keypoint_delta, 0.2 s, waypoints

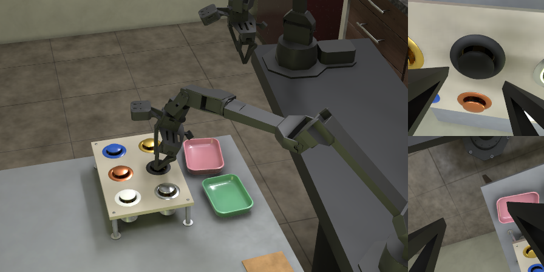R 109 875 1600, -1 100 1, 18 1 -98, 66. L -105 1024 1334, -41 91 -1, 8 3 -100, 58. Camera 1131, 1 58 81, 100 -1 0

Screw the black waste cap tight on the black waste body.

R500500500 L514516523498483471457484444
